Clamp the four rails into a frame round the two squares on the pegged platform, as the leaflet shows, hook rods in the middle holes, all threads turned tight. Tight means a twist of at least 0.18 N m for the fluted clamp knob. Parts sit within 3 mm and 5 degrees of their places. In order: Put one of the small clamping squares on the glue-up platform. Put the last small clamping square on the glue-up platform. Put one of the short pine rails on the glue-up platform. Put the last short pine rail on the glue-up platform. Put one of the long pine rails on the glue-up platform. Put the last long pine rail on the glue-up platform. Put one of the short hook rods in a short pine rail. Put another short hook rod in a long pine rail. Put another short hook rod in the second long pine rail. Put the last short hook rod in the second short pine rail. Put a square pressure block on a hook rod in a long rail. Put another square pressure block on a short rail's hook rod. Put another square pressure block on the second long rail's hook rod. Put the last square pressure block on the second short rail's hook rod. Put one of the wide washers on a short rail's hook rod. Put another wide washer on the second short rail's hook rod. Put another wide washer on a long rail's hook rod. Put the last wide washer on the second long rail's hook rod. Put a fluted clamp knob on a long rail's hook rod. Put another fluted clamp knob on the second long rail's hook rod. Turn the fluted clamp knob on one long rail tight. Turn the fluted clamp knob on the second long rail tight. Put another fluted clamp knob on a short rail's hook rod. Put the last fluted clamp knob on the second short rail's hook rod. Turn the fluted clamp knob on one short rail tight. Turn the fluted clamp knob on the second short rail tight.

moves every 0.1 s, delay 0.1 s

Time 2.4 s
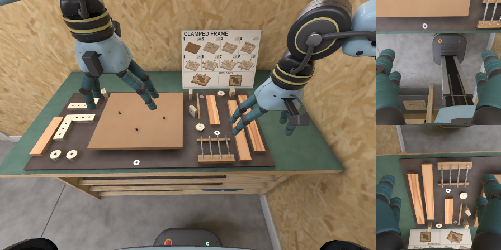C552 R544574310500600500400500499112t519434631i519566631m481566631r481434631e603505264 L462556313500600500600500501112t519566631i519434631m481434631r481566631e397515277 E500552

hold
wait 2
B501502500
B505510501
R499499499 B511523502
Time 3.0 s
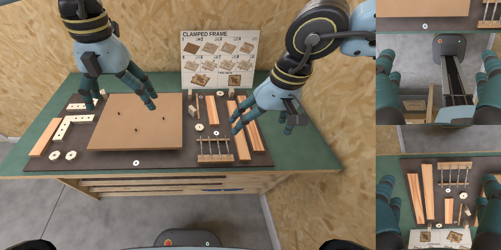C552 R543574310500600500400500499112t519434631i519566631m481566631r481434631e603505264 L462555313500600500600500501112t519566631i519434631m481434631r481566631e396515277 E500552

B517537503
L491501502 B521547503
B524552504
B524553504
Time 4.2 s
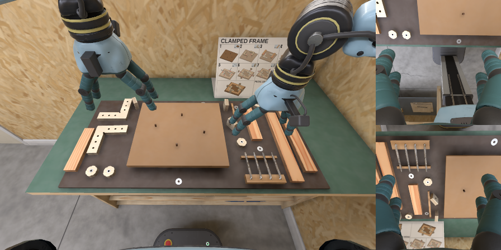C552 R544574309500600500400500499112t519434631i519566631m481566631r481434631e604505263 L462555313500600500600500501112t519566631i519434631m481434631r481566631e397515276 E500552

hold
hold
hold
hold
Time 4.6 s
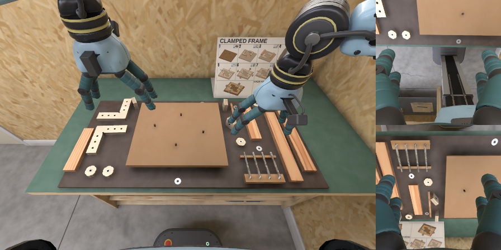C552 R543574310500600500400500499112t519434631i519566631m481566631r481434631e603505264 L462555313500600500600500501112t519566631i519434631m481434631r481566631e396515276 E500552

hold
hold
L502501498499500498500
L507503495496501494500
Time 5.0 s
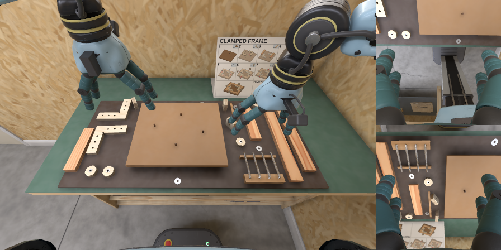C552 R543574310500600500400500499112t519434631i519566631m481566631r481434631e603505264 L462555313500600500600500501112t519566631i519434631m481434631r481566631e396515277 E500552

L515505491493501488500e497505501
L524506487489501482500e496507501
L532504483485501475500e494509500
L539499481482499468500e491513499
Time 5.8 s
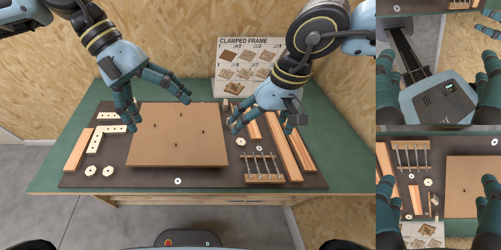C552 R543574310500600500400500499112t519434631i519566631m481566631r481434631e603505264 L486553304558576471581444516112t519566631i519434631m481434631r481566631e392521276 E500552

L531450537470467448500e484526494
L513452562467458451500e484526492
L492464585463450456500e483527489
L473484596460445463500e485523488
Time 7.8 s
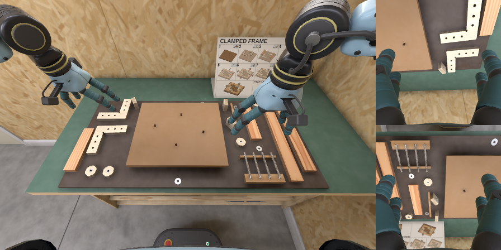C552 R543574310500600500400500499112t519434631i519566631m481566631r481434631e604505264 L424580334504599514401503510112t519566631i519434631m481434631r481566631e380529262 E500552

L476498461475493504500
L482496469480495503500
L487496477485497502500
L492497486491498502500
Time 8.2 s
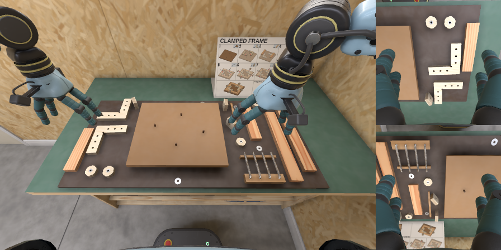C552 R543573310500600500400500499112t519434631i519566631m481566631r481434631e604505264 L415580320501599485400501501112t519566631i519434631m481434631r481566631e379530261 E500552

L496498493
hold
hold
hold
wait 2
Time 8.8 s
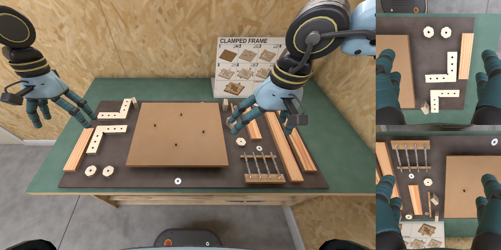C552 R543574310500600500400500499112t519434631i519566631m481566631r481434631e604505264 L414579318500598479400500500112t519566631i519434631m481434631r481566631e379531261 E500552

L501499498
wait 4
R500500499500500501500
R499500498499500504500e502500498
R498500496498499509500e506501493
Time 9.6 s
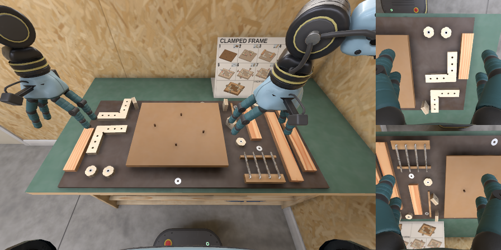C552 R543574310500600500400500499112t519434631i519566631m481566631r481434631e604505264 L414579318500598480400500500112t519566631i519434631m481434631r481566631e379531261 E500552

R496499495498499514500e510503488
R494498495498499520500e514506484
R491495497499500526500e516509480
R488490500501501533500e519512476
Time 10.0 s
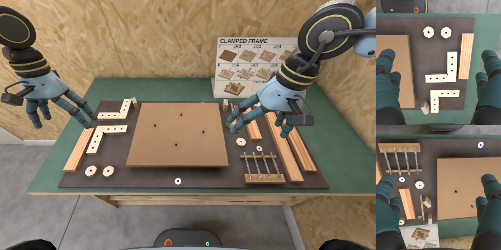C552 R542574309485599497401485498112t519434631i519566631m481566631r481434631e607506260 L414579318500598480400500500112t519566631i519434631m481434631r481566631e379531261 E500552

R485483506504502538500e522517474
R484475513509505543500e523522472
R487468521514509546500e524528471
R494461531519515548500e524535471
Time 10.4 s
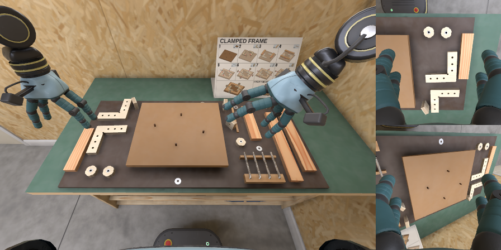C552 R535568311444583501417444499112t519434631i519566631m481566631r481434631e614511251 L414579318500598480400500500112t519566631i519434631m481434631r481566631e379531261 E500552

R506456544524522547500e524542474
R524454560528531544500e522551480
R544460572529541537500e519559486
R557477576525548527500e514564496
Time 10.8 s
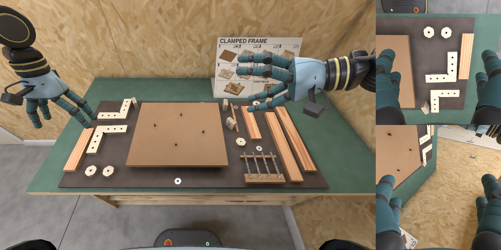C552 R535552327413534535461408492112t519434631i519566631m481566631r481434631e623525242 L414579318500598480400500500112t519566631i519434631m481434631r481566631e379531261 E500552

R557502572515550517500e508566509
R544531562502547506500e501565524
R519558549489538494500e493559537
R488581531477526481500e486548549
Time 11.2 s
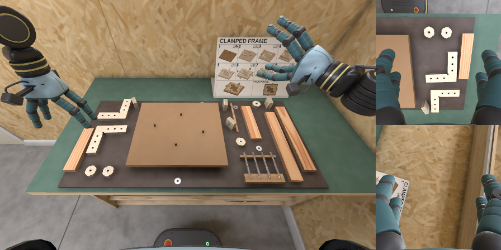C552 R553547351437502578480403486112t519434631i519566631m481566631r481434631e626548243 L414579318500598480400500500112t519566631i519434631m481434631r481566631e379531261 E500552

R465591511468512469500e480532557
R468582494463501463500e480512553
R489561484461493464500e485492541
R514538479461489468500e492477527
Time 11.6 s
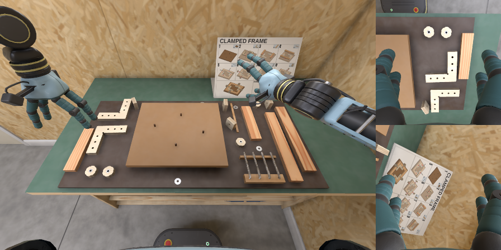C552 R549579361469542585452415524112t519434631i519566631m481566631r481434631e620561260 L414579318500598480400499500112t519566631i519434631m481434631r481566631e379531261 E500552

R531521474464487472500e496468517
R538511470467485474500e499467509
R542504467470483476500e500468503 Le501498501
R541499465472481479500e500471499
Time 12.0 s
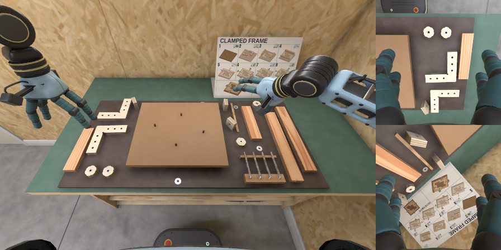C552 R555591354481579558425450543112t519434631i519566631m481566631r481434631e619551267 L414579317500598480400500500112t519566631i519434631m481434631r481566631e379531261 E500552

R539494463474481484500e500473497
R535489462475482489500e501475494
R531485463476483493500e500478495
R526483465478483496500e500479494
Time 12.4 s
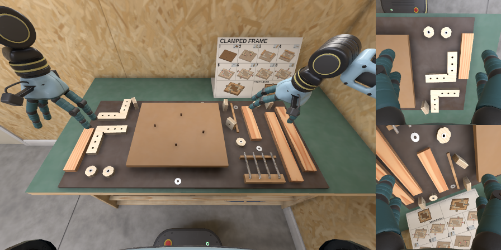C552 R571591339493597522406486532112t519434631i519566631m481566631r481434631e620542265 L414579318500598480400500500112t519566631i519434631m481434631r481566631e379530260 E500552

R521482467480484497500e499482496
R517482470482485498500e498484498
R513483473484486498500e497486500
R511484477486488498500e496487502
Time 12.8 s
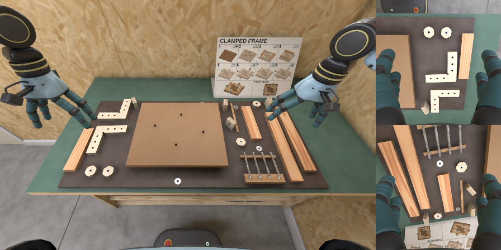C552 R579585327496600496401496513112t519434631i519566631m481566631r481434631e620535263 L414579318500598480400500500112t519566631i519434631m481434631r481566631e379530261 E500552

R508487481489491498500e497489501
R506491487492494498500e497492502
R503495492495496499500
hold
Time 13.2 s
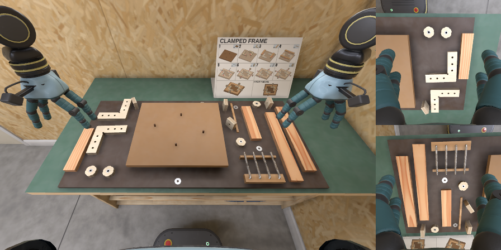C552 R582580319499598481400500501112t519434631i519566631m481566631r481434631e619531262 L414579318500598480400500500112t519566631i519434631m481434631r481566631e379530261 E500552

hold
hold
R500501499 L500501499
R500507499e500507501 L500507499e500509502
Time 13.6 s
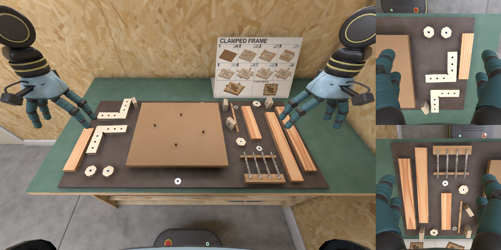C552 R582579319500598479400500499112t519434631i519566631m481566631r481434631e619531263 L414579318500598480400500500112t519566631i519434631m481434631r481566631e379530261 E500552

R500516499e500515501 L500516499e500517502
R500525499e500522501 L500525499e500524502
R500526500e500524500 L500527499e500525501
R501526499e500524500 L500526499e501525501
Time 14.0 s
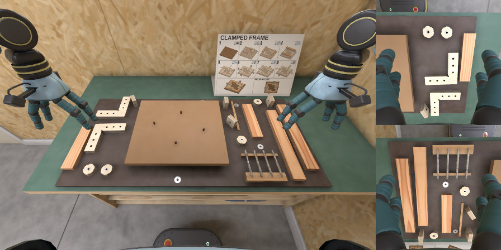C552 R582581319500598479400500499112t519434631i519566631m481566631r481434631e619530263 L414581318500598480400500500112t519566631i519434631m481434631r481566631e379530261 E500552

R501525499e500525500 L500525498e501525501
R500525498e500525501 L500524498e501525501
R500523499e499524501 L500523498e501524501
R500517499e499522501 L500517499e501522502
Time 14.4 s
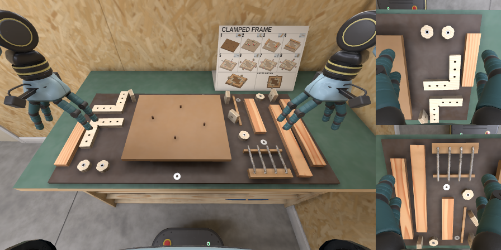C552 R582581319500598479400500499112t519434631i519566631m481566631r481434631e619530263 L414581318500598480400500500112t519566631i519434631m481434631r481566631e379530261 E500552

hold
hold
hold
hold
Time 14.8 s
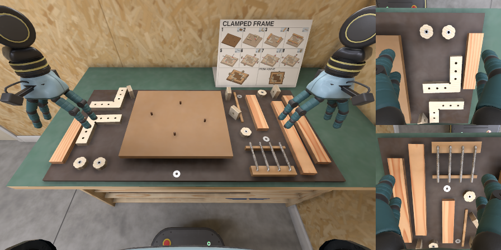C552 R582579319500598479400500499112t519434631i519566631m481566631r481434631e619531263 L414579318500598480400500500112t519566631i519434631m481434631r481566631e379531261 E500552

hold
L500502501500497500500t500498500i500502500m500502500r500498500
L499504504500494501500t500488500i500512500m500512500r500488500
L498507510501489502500t500488500r500488500
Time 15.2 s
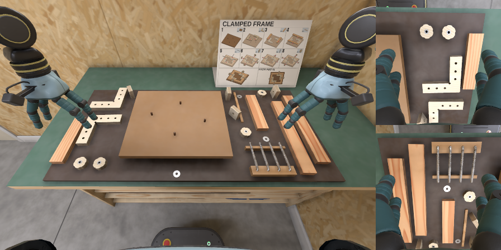C552 R582580319500598479400500499112t519434631i519566631m481566631r481434631e619531263 L414580318500598479400499498112t519565631i519435631m481435631r481565631e379531261 E500552

L496510515502484503500t500489500i500511500m500511500r500489500
L495514520503479504500t500489500i500511500m500511500r500489500
L495516524504475504500t500489500i500511500m500511500r500489500
L494518525504472505500t500489500i500511500m500511500r500489500
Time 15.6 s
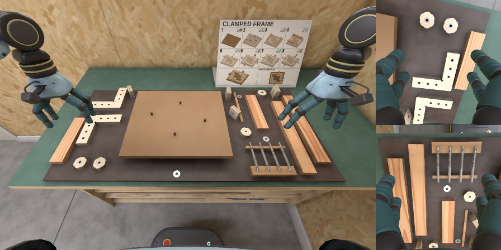C552 R582580319500598479400500499112t519434631i519566631m481566631r481434631e619531263 L412584324500598481403496477084t519549631i519449632m481449632r481551631e380531264 E500552

L494518526505472505500t500489500i500511500m500511500r500489500e509498514
L494518526505472504500t500496500i500511500m500511500r500489500e510498515
L494517527505472504500t500496500i500504500m500504500r500496500e510499515
L494517527505471504500t500497500i500504500m500504500r500496500e511501517
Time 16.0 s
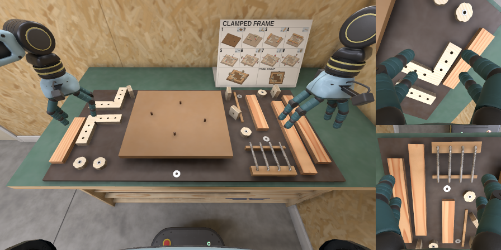C552 R582579319500598479400500499112t519434631i519566631m481566631r481434631e619531263 L410590334501599486416493446061t519539631i519462632m481462632r481538632e383530269 E500552

L494518526504471503500t500495499i500505499m500505499r500495499e511502517
L494518526505471503500t500488498i500518497m500518497r500482497
L494517526505471503500t500496499i500506499m500506499r500494499
L495518527505471503500t500502500i500497500m500497500r500503500
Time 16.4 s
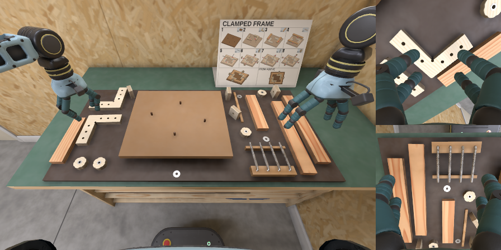C552 R582580319500598479400500499112t519434631i519566631m481566631r481434631e619531263 L408597343501600490441492419043t519530630i519471630m481471630r481529630e387531275 E500552

L495518527504472502500t500506501i500492501m500492501r500508501
L494517527505472501500
L494517526505472501500
L495516523504474501500
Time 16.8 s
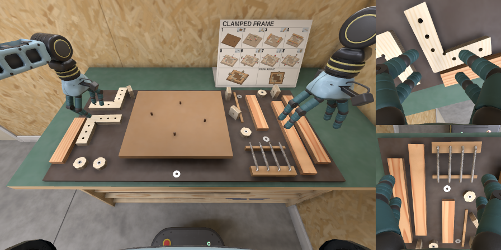C552 R582580319500598479400500499112t519434631i519566631m481566631r481434631e619531263 L406603353501600495473495404053t519535631i519466631m481466631r481534631e391534281 E500552

L496514520504477501500
L497510515503483501500
L498506510502489501500
L499502504502494500500
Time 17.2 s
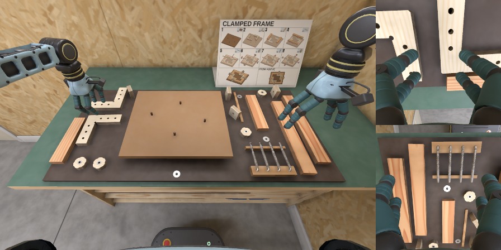C552 R582580319500598479400500499112t519434631i519566631m481566631r481434631e619531263 L404608361500600499499499400054t519535631i519465631m481465631r481535631e396537286 E500552

L499501501
hold
L500499499500500500500
hold
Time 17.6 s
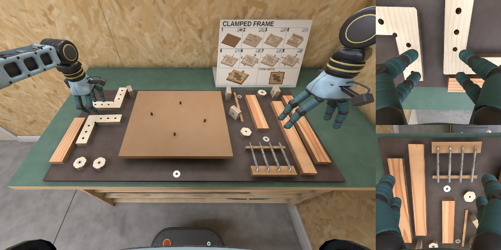C552 R582580319500598479400500499112t519434631i519566631m481566631r481434631e619531263 L404609362501600500502500400054t519535631i519465631m481465631r481535631e396538287 E500552

hold
B501500500
B508500499
B519501498
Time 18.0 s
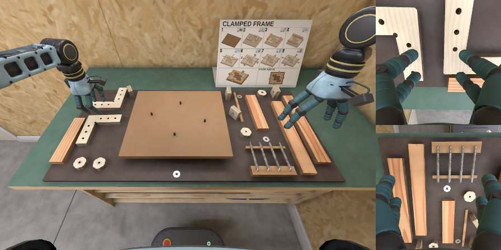C552 R582580319500598479400500499112t519434631i519566631m481566631r481434631e619531263 L404608362500600500502500400054t519535631i519465631m481465631r481535631e397538287 E500552

B528501498
B529501498
B521500498
B509500499
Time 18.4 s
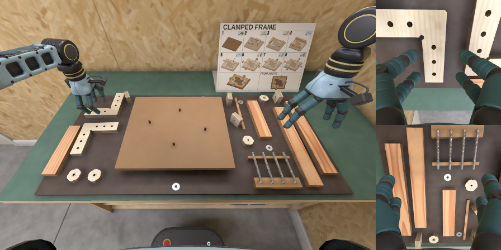C553 R582580319500598478400500499112t519434631i519566631m481566631r481434631e618531261 L404609362501600499502499400054t519535631i519465631m481465631r481535631e397538284 E500552

hold
hold
hold
hold
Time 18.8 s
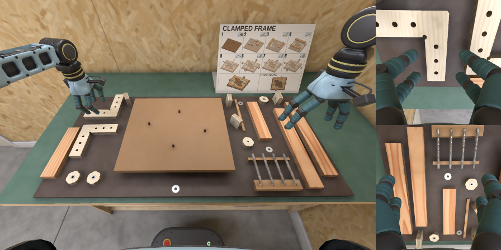C552 R582579319500598480400500499112t519434631i519566631m481566631r481434631e619532264 L404608362500600500502500400054t519535631i519465631m481465631r481535631e396538288 E500552

hold
hold
hold
hold
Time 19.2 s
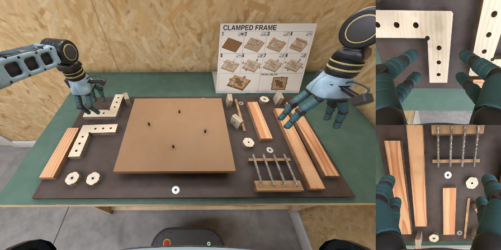C552 R582580318500598479400500499112t519434631i519566631m481566631r481434631e619531262 L404609361500600499502499400054t519535631i519465631m481465631r481535631e397538286 E500552

hold
hold
L500504500
L500508499
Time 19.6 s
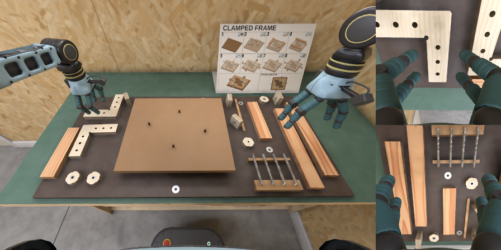C552 R582580319500598479400500499112t519434631i519566631m481566631r481434631e619531263 L404609362501600499502499400054t519535631i519465631m481465631r481535631e397538287 E500552

L499517499
L499524499
L499527499
L499524499
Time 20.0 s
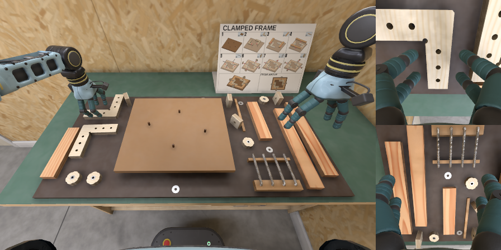C552 R582580319500598479400500499112t519434631i519566631m481566631r481434631e619531263 L404614362501600499502499400054t519535631i519465631m481465631r481535631e397541288 E500552

L499517499
L499510498
L500504498
hold
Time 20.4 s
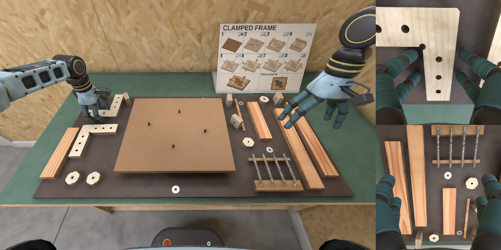C552 R582580319500598479400500499112t519434631i519566631m481566631r481434631e619531263 L404621362501600499502499400054t519535631i519465631m481465631r481535631e398544288 E500552

L500500499
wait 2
Lt500494500i500506500m500506500r500494500
Lt500497500i500504500m500504500r500496500
Lt500489498i500517497m500517497r500483497
